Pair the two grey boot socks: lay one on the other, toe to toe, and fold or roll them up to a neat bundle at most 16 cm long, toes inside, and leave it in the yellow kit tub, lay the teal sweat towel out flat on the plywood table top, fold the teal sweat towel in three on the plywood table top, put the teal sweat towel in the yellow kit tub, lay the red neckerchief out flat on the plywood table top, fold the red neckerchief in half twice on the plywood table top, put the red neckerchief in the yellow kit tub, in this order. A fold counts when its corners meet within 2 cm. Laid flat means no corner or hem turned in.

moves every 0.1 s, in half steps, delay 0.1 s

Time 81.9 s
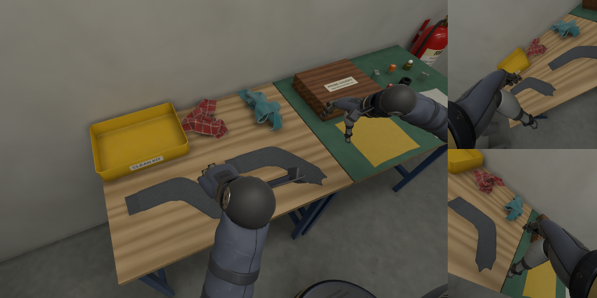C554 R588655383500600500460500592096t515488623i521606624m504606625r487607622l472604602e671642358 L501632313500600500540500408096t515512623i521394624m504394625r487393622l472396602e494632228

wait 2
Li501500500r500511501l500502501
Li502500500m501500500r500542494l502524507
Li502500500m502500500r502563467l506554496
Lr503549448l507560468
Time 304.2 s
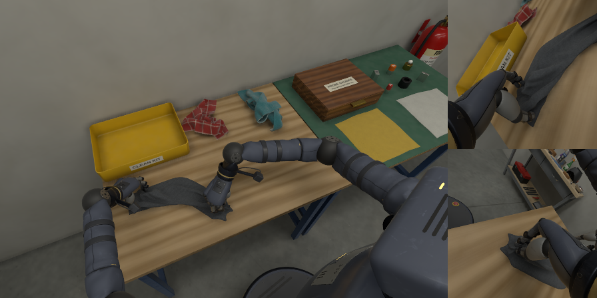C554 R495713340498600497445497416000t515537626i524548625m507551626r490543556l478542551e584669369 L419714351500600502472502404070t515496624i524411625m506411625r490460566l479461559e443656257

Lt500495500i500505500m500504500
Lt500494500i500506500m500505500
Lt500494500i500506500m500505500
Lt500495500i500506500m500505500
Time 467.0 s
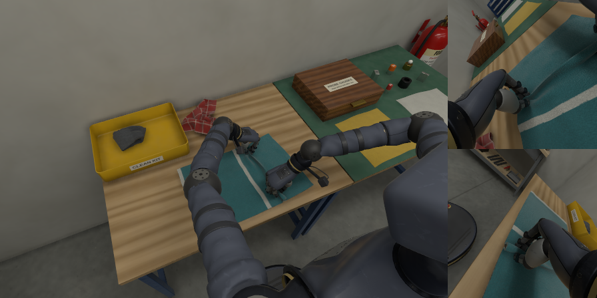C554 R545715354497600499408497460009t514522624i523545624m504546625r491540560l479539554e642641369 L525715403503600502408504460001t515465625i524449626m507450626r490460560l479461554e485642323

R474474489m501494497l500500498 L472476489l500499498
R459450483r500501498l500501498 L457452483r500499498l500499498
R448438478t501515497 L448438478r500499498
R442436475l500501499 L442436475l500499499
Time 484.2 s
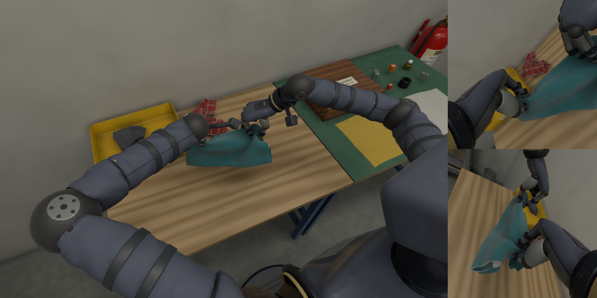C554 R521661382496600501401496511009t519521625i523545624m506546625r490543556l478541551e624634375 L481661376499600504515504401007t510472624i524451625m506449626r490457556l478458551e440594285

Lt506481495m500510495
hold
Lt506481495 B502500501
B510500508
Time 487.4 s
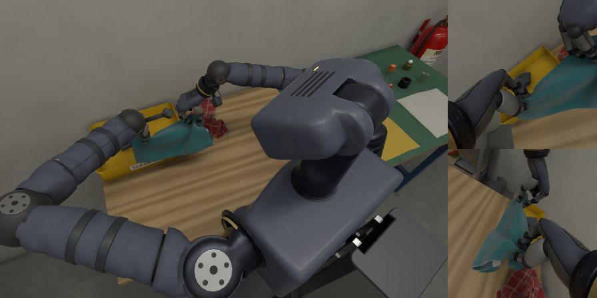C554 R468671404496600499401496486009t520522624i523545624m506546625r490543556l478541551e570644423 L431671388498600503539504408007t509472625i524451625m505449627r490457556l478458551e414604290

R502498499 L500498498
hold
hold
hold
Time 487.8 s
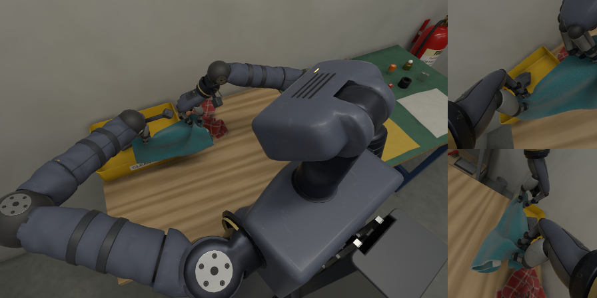C554 R468671404496600499401496486009t520522624i523545624m506546625r490543556l478541551e570644423 L431671388498600503539504408006t509472625i524451625m505449627r490457556l478458551e413604290

hold
R485500494502500500500 L485500494
R466500487504500501500 L467500485
R438502476506498501500 L437502474
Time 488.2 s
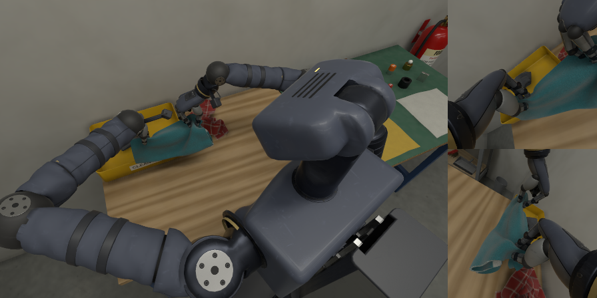C554 R465671403496600501401496486009t520522624i523545624m506546625r490543556l478541551e566644422 L428671387498600503539504408006t509472625i524451625m505449627r490457556l478458551e413605288

R416502466507498504500 L414502466500498500500
R403502461509498504500 L401504460e491514444
R402506463509498504500 L400504462e494512449
R413518478511500505500 L411516477500498500500e496514474
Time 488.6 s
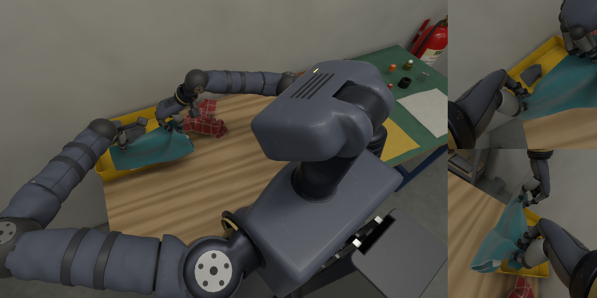C554 R446672395494600506401495484009t520522624i523545624m506546625r490543556l478541551e548643417 L408672379498600503540504408006t509472625i524451625m505449627r490457556l478458551e411608277

R427532496513500505500 L425532495e497518497
R448552518515500506500 L448552520e497524528
R466568537515500508500 L466564537e498528547
R478568546515500508500 L476564545e502528558
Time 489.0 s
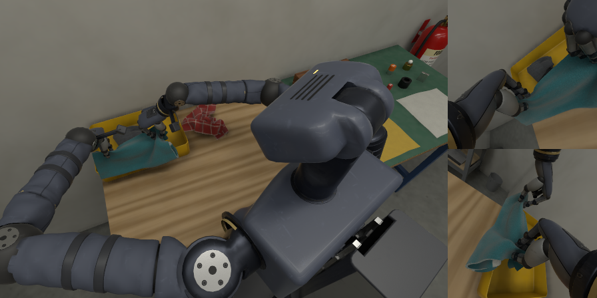C554 R433682398490598516402492483009t520522624i523545624m506546625r490543556l478541551e539646411 L396682382499600503540503409006t509472625i524451625m505449627r490457556l478458551e411612281

R483560549515500508500 L481554549
R480548553516500508500 L480540555
R477542558517500506500 L475532560
R476540562515500506500 L474530563
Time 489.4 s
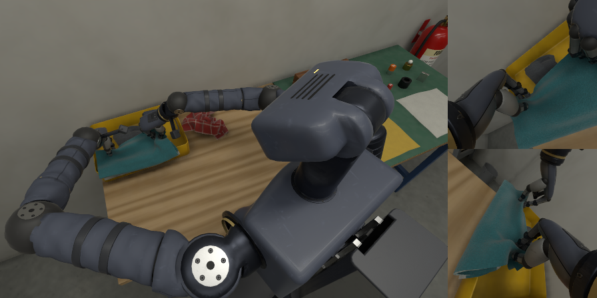C554 R428693409485595526402489482009t520522624i523546624m506546625r490543556l478541551e538650409 L391692393499600503541503409006t509472625i524451625m505449627r490457556l478458551e412619294

R478544562511500505500 L476536562
R480550555507500504500 L480542555
R482554547505500503500 L482546545
R487552536 L485546533
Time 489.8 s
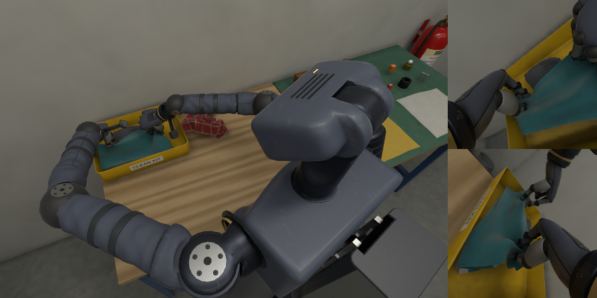C554 R423703421482593531402488481009t520522624i523546624m506546625r490543556l478541551e534653405 L386701405499600503540503409006t509472625i524451625m505449627r490457556l478458551e417628308

R493548527 L490542524
R496536516 L494532515
R499522510 L498520508
L499508504
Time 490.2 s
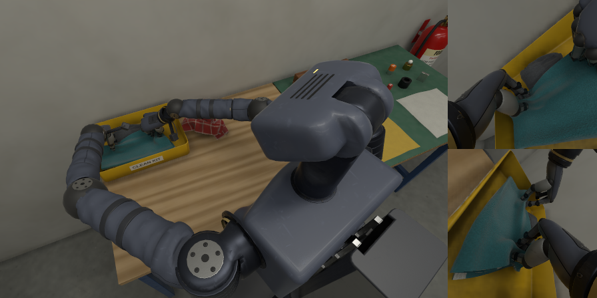C554 R422710424482593532403488481008t520522624i523546624m506546625r490543556l478541551e530656401 L384708408498600503541503409006t509472625i524452625m505449627r490457556l478458551e420635314

R501504502
hold
R502504500
hold
hold
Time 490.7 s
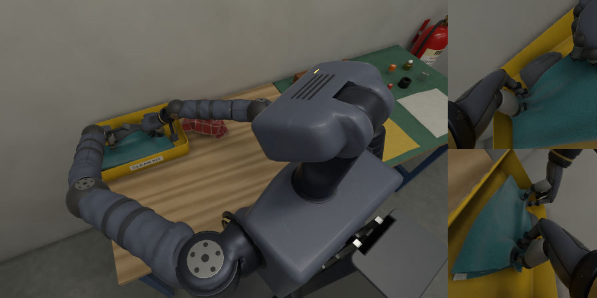C554 R422711424482593532403488481008t520522624i523546624m506546625r490543556l478541551e530656401 L384708409498600503541504409006t509472625i524452625m505449627r490457556l478458551e421635314

R505500503 L502498500e500492502
R509498504e508494510 L508498502e500488502
R515500508 L513498505
R516502508 L515500508
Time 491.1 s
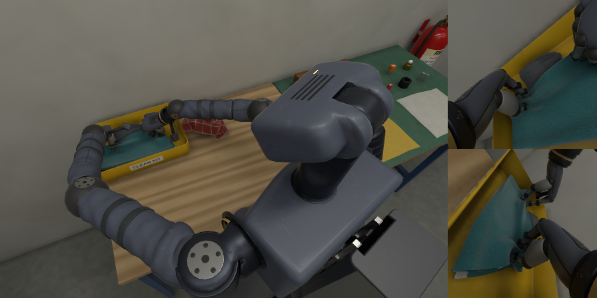C554 R423711425482593532403488481008t520522624i523546624m506546625r490543556l478541551e532655402 L385708409498600503541503409006t509472625i524452625m505449627r490457556l478458551e421634314

R515506508 L513504507
R511506507 L509506504
hold
L502502500
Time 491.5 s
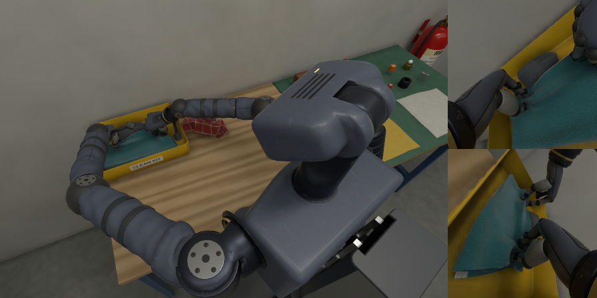C554 R425711426482593532403487481008t520522624i523546624m506546625r490543556l478541551e534656404 L388709410498600503541504409006t509472625i524452625m505449627r490457556l478458551e421634315

R502502500
hold
Ri498495498
R504502501t496510498i501504501m501504499r500499502l500500501 Lt507488497i499499500m501501498r500501502l500501501
R506502501t496500499i503520503m501518501r500499504l500499503 L498500501t506503499i501484502m502486500r500502506l501501503
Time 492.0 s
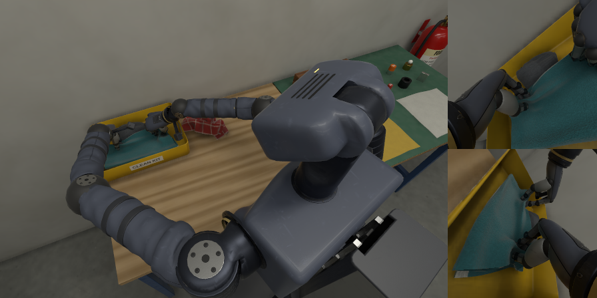C554 R425711426482593532403488482009t519523624i523547625m506547625r490543556l478541551e534656404 L388709410498600503541504409007t509472625i524451625m505448627r490457556l478458551e421634315

R506502501t496492500i501528501m501527501r500497507l500499505 Lt506513500i500475501m501475499r501503507l501502507
R506502501t498489501i500527499m500522500r500498507l500499504 L499502504t504516500i501474499m500479498r500501507l501502506
R504500501t499490500i498520497m499518499 L501500504i498484499m500484499
R504500501t499493500m500509499l500500502 L501500504t500504500i499492499m500493500r500500502l500500502
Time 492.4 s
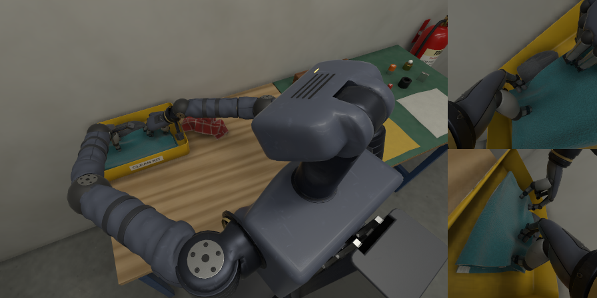C554 R427712426482593532402488482046t515515624i524578625m506575625r490540564l478540556e536656405 L388709411498600503541503409047t515485625i525423626m506423625r490460564l479461558e421634316

R504500501i500502500m500504500r500500502 L499498504m500498500r500500502
R506500501l500500502 L499500504l500500501
R506500501 L499500504
R506500501t501499500l501499502
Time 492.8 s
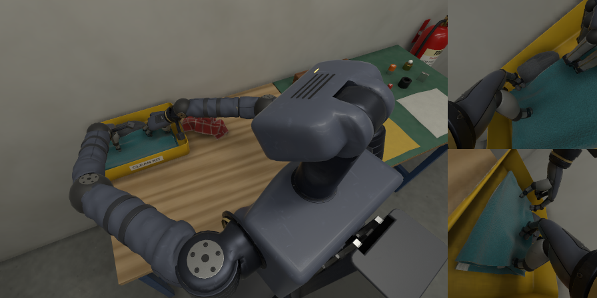C554 R428711427482593532403488481053t514512624i524580625m506579625r490540566l478540558e537656405 L387709411498600503541503409050t515486625i524420625m506421625r490460566l478461560e422635317

R506500501t501501500 L500500502
R506500501t501507500i500497500m500498500r500501498l501499500 L499500504
R506502501t501509500i500496500m500497500r500500497l501500497
R506500501m500497500r500500497 L500500502
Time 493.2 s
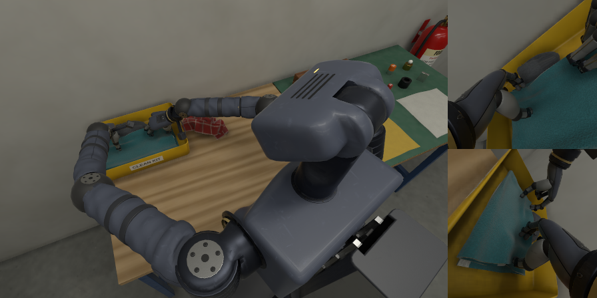C554 R429712427482593532402488482046t515517624i524578625m506578625r490540565l479539559e538657406 L387709412498600503541504409050t515486625i524420625m506421625r490460566l478461560e423635317

R504500499i500498500m500497500r500500497 L498500501
R504500499i500498500r500500497l500500498 L497500503
R504500501m500498500r500501498l500501498
R506500501l500501499 L500500502
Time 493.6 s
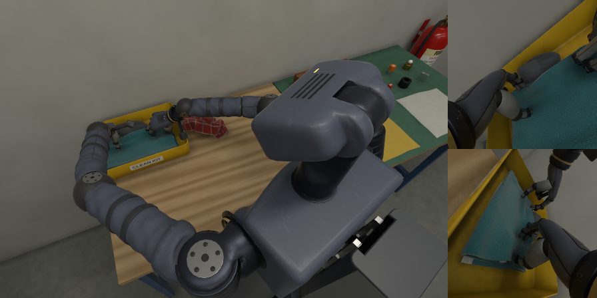C554 R430711427482593532403488481039t515521624i524575625m506575625r490540561l479540555e539657407 L387709413498600503541503409050t515486625i524420625m506421625r490460566l478461560e423636318

Rt500499500i500499500m500499500r500501501l500500501
R502498500r500500502 L500496500
R500484500l500499502 L500484500
R500466500r500500502 L500466500
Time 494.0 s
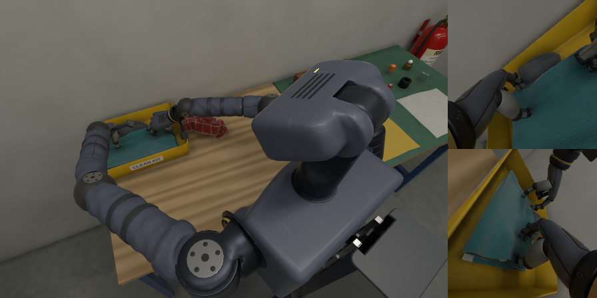C554 R430710427482593532402488481038t515521624i524574625m506574625r490541563l479540557e540657408 L387708413498600503541504409050t515486625i524420625m506421625r490460566l478461560e423635318

R500436500t500495500i500504500m500504500r500500502l500500502 L500436500
R500414500t500494500i500505500m500506500 L502412500e487442484
R502404500500502500500r500500502l500500502 L503402497
R508410502498506500500t500496500i500503500m500504500 L504410491
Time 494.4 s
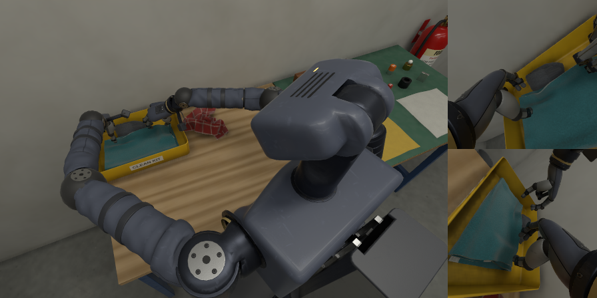C554 R431694427482593532402487482048t515515624i524579625m506579625r490541565l478539559e541649411 L387691413498600503541504409050t515486625i524420625m506421625r490460566l478461560e420625315

R515434508498514501500t500494500i500506500m500506500 L507430481502502500500
R523456516495522503500e522480520 L512450470504502501500
R530480518493530502500m500503500 L516470461504502501500e479466445
R534490521493534504500 L520480455504504501500e481468446
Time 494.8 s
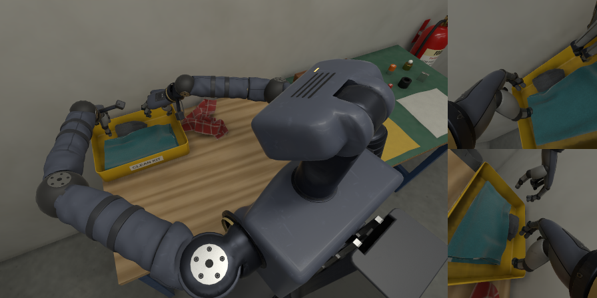C554 R435684430486594532401486498059t514510624i524584625m506584625r490541566l478539560e546645415 L389680407497600506540506408050t515486625i524420625m506421625r490460566l478461560e416616305

R536496520493536504500 L520484454504504501500
R538498522493536504500 L521486452504504501500
R536498521493536504500 L521486452504504499500
R536498521491536504500 L519486451504504499500
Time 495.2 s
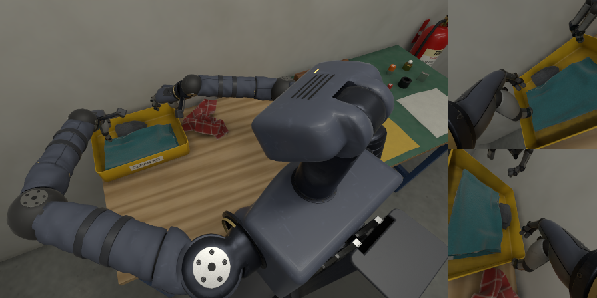C554 R443683435490595530405483525060t514510624i524584625m506584625r490541566l478539560e551647417 L393677397496600509537510408050t515486625i524420625m506421625r490460566l478461560e412612292

R536496521491536502500 L518486453504504501500
R538496522493536502500 L520486454504504501500
R536496521493536502500 L520484454502504500500
R537496524493536504500 L520484454502504500500e497490446
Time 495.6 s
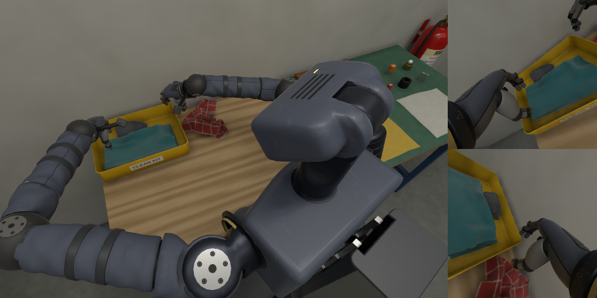C554 R451682439495597526415483550060t514510624i524584625m506584625r490541566l478539560e555649418 L398674387496599512534513407050t515486625i524420625m506421625r490460566l478461560e411611280

R536498521493536504500 L520484454504504501500e499492446
R538498522493536502500 L520488454504504501500
R537500524493536502500e509496504 L520488455504504501500
R537502526493536504500 L521488458504504501500
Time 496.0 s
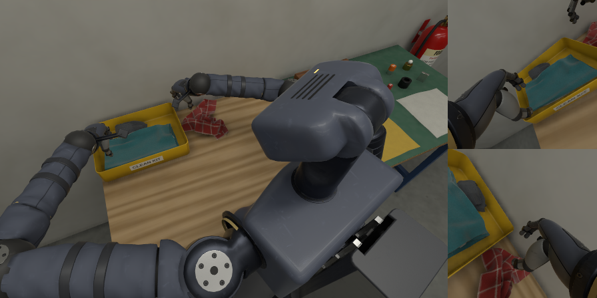C554 R459682444499598521432484572060t514510624i524584625m506584625r490541566l478539560e557650418 L402670377495599515531516406050t515486625i524420625m506421625r490460566l478461560e411610268

R538512530493536504500 L523492465504504501500
R537522532491536502500 L525496473504504501500
R538528537491536502500 L524498477504504501500
R538532538493536502500 L526500480504504501500
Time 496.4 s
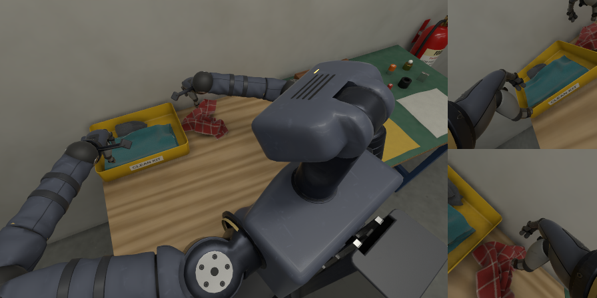C554 R467686451501599515454487588060t514510624i524584625m506584625r490541566l478539560e559652418 L407669371494598519528520406050t515486625i524420625m506421625r490460566l478461560e411612260

R538532538493536504500 L526500480504504501500
R538532537493536504500 L526500480504504501500
R538532538493536502500 L526500480504504501500
R538532538493536502500 L527500482504506499500
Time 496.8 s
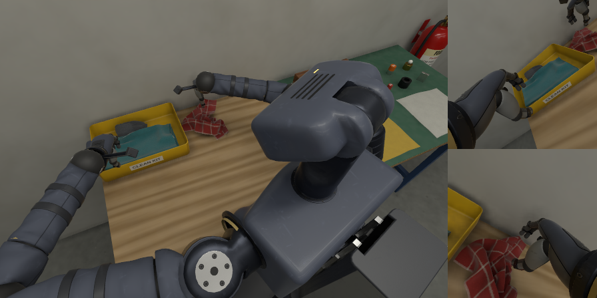C554 R475693459501600509480491598060t514510624i524584625m506584625r490541566l478539560e560655417 L413669367494597522526523406050t515486625i524420625m506421625r490460566l478461560e412614254

R536530536493534504500 L525502482
R535528534493532502500 L523500483502504500500
R527520525495524503500e498498501 L518500486504504501500
R517514515498514501500 L513500491
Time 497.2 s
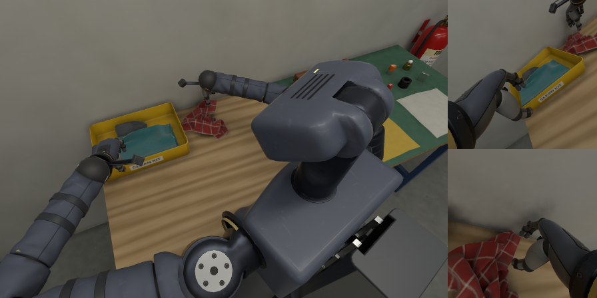C554 R482699466500600504503496600060t514510624i524584625m506584625r490541566l478539560e560656417 L417669363494597525522525406050t515486625i524420625m506421625r490460566l478461560e413616250

R508506508500508500500
hold
hold
hold
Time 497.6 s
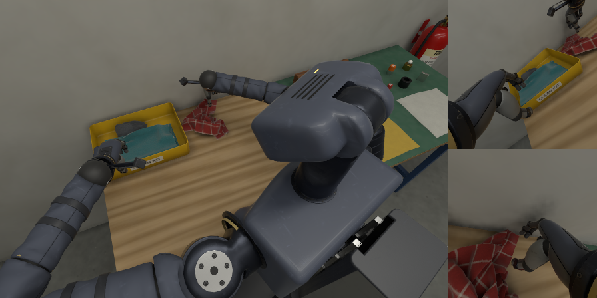C554 R483700467500600503506497600060t514510624i524584625m506584625r490541566l478539560e560656417 L418669363495597525522526406050t515486625i524420625m506421625r490460566l478461560e414617249

R500510502
R499522504
R499538506
R500550508
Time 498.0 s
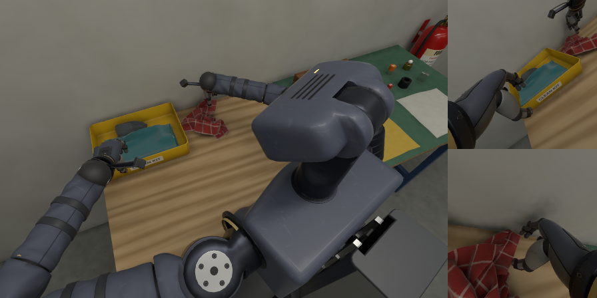C554 R483704468500600503506496600060t514510624i524584625m506584625r490541566l478539560e559658416 L418669363494597525522526406050t515486625i524420625m506421625r490460566l478461560e414617249

R500558508
R500556508
R499542506
R501528504
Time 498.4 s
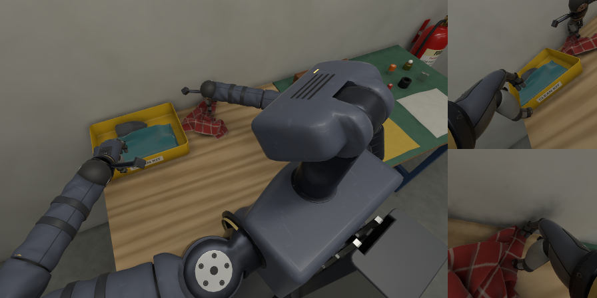C554 R483716469501600503506497600060t514510624i524584625m506584625r490541566l478539560e557662413 L418669363494597525522526406050t515486625i524420625m506421625r490460566l478461560e414617249

R499514504
Rt502501501
Rt502507501i500495500m500495500
hold
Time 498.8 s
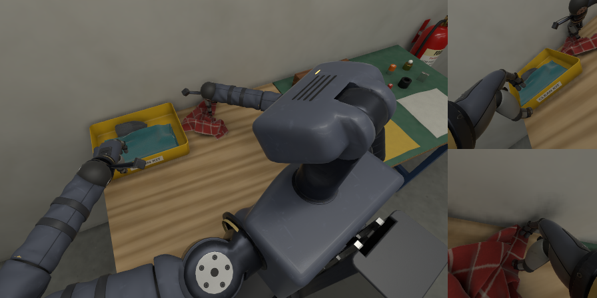C554 R483716470500600503506497600060t513509624i524583625m506583625r490541566l478539560e556661413 L418669362494597525522526406050t515486625i524420625m506421625r490460566l478461560e414616249

Rt502506500i500495500m500495500
Ri500495500m500495500
Ri500495500m500495500
Rt502501500i500495500m500495500
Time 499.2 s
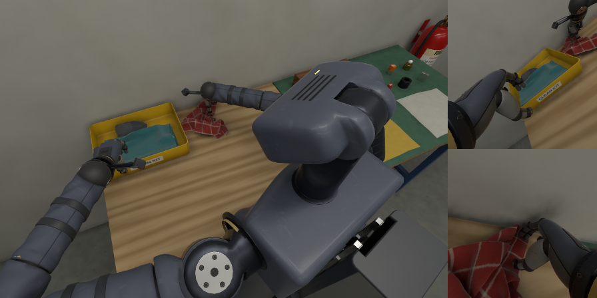C554 R483716469500600503506497600052t513510624i524576625m506576625r490541566l478539560e556661413 L418669362494597525522526406050t515486625i524420625m506421625r490460566l478461560e414617249

Ri500495500m500495500
Ri500495500m500496500
Ri500496500m500496500
Ri500496500m500496500
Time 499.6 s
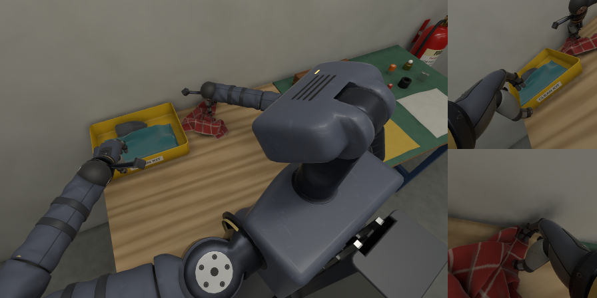C554 R483716470500600503506497600047t513509624i524570625m506571625r490541566l478539560e556661413 L418669362494597525522526406050t515486625i524420625m506421625r490460566l478461560e414617249

Ri500496500m500496500
Ri500496500m500496500
Ri500495500m500496500
Ri500495500m500496500
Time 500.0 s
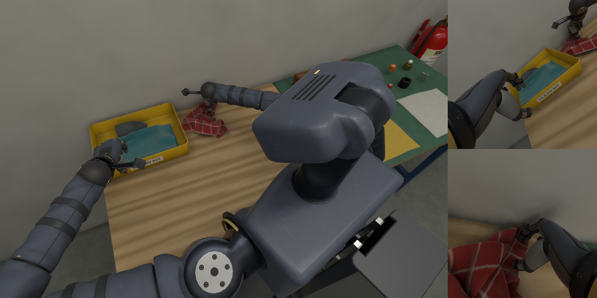C554 R483716470500600503506497600042t513509624i524565625m506566625r490541566l478539560e556661413 L418669362494597525522526406050t515486625i524420625m506421625r490460566l478461560e414617249

Ri500495500m500495500
Ri500495500m500495500
Ri500495500m500495500
Ri500495500m500495500
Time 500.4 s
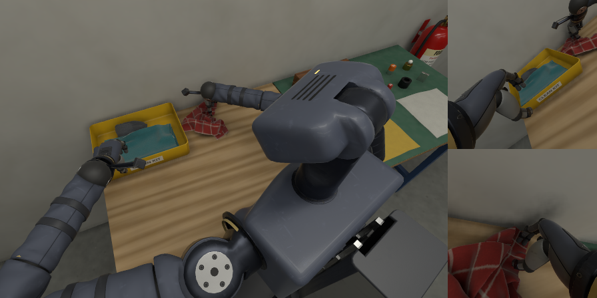C554 R483716470500600503506497600035t513509624i524559625m506560625r490541566l478539560e556661413 L418669362494597525522526406050t515486625i524420625m506421625r490460566l478461560e414617249

Ri500495500m500495500
Ri500495500m500495500
Ri500494500m500495500
Ri500494500m500495500
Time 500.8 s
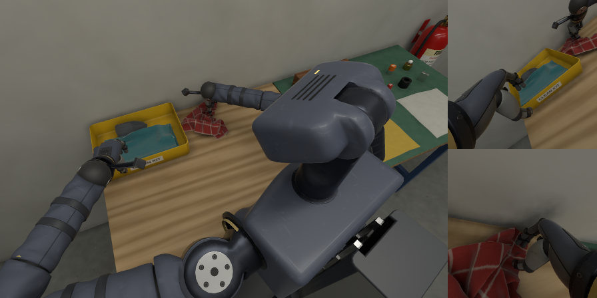C554 R483716470500600503506497600030t513508624i524553626m506553625r490541566l478539560e556661413 L418669363494597525522526406050t515486625i524420625m506421625r490460566l478461560e414617249

Ri500494499m500495500
Rm500495500
Rt502511500i499498499m500499499
Rt502517500i498496499m500498498r500500498l501500498
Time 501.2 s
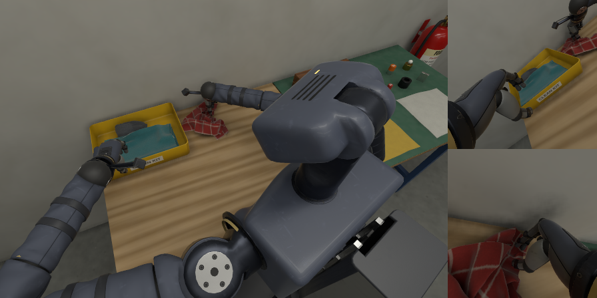C554 R483716470500600503506497600023t513509624i524546624m506548625r490541566l478539560e556662413 L418669362494597525522526406050t515486625i524420625m506421625r490460566l478461560e414617249

Rt503523498i498494498m499496497r500500497
Rt502520498i498494498m499494498l501500497
Rt501505500i501503501m500500502r500500502l500500502
Rt500503502
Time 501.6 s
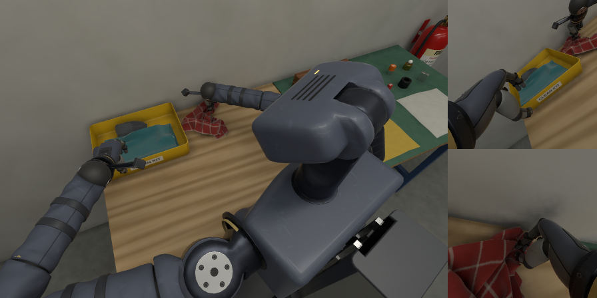C554 R482716470500600503506497600000t515528623i522541622m506544623r491540564l479539558e556662413 L418669362494597525522526406050t515486625i524420625m506421625r490460566l478461560e414617249

Rt501503500i501503501m501502501l500500502
Rt501510498i500499499m500497498r499500498l500500498
Rt502515496i499497499m499494497
Rr500500497l501500497
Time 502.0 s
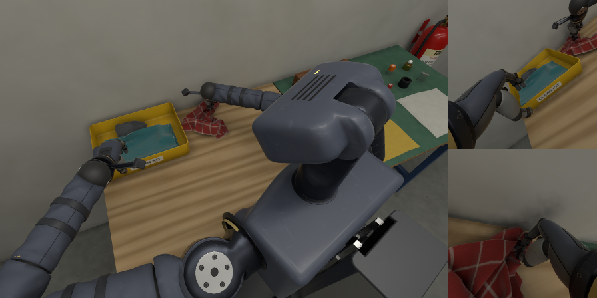C554 R482716469500600503506497600000t515529623i522542623m506543623r490540564l479539558e556662413 L418669362494597525522526406050t515486625i524420625m506421625r490460566l478461560e414617249

Rr500500497l501501497
hold
Rr500500497l500500498
Rl500500498
Rr500501497l500500498
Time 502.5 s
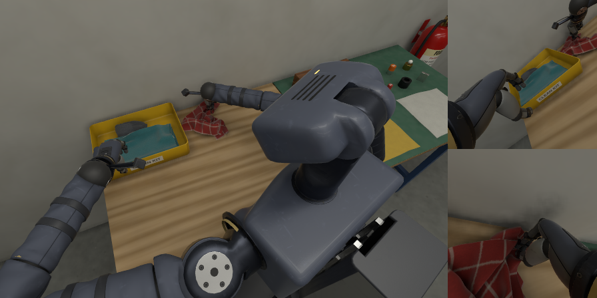C554 R482716469500600503506497600000t515531623i522543623m505543624r490540560l479540554e556662413 L418669362494597525522526406050t515486625i524420625m506421625r490460566l478461560e414617249

Rl500501498
Rr500501498l500501498
Rr500501498
Rl500501499
Rr499501499
Rr499501499
hold
R503514503
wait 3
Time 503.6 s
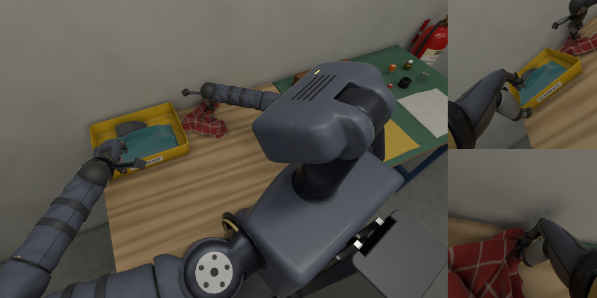C554 R482716469500600503506497600000t515531623i522543623m505543624r490543556l478542551e556662413 L418669362494597525522526406050t515486625i524420625m506421625r490460566l478461560e414617249

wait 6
R503500497500498500500
R502480490500494500500
R498448483501488502500t501513497e529484518
R496418474503482503500e536474521 Le500492502
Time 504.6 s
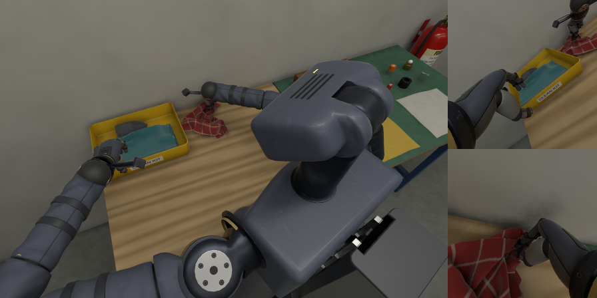C554 R482711468499600503501497600000t515531624i523544623m505544624r490543556l478542551e560661415 L418669363495597525522526406050t515486625i524420625m506421625r490460566l478461560e414617249

R498404468503478503500e536472521
R496404466501476502500e532472519
R496410468501474504500t501513496e530472518
R495416470503472505500e531472516
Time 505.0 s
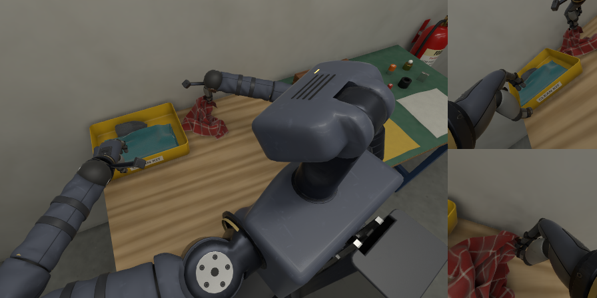C554 R481691461496600505484494599000t515532624i523544624m505544624r490543556l478542551e567655419 L418669363495597525522526406050t515486625i524420625m506421625r490460566l478461560e414616249

R497426470503470505500
R497432470502466507500
R497436470502464507500
R497436472502464507500
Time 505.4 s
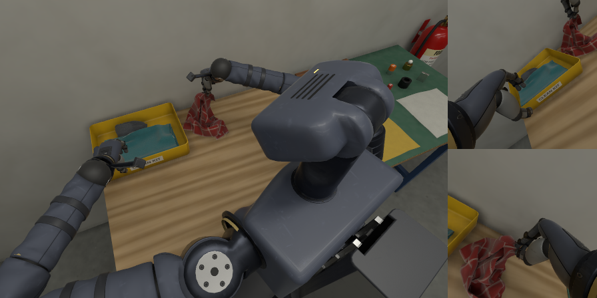C554 R481676454490599506461490592000t515532624i523544624m505544624r490543556l478542551e574650421 L418669363495597525522526406050t515486625i524420625m506421625r490460566l478461560e414616249

R497436472503464505500
R497436472503464505500
R497436470502464507500
R499436471502466507500
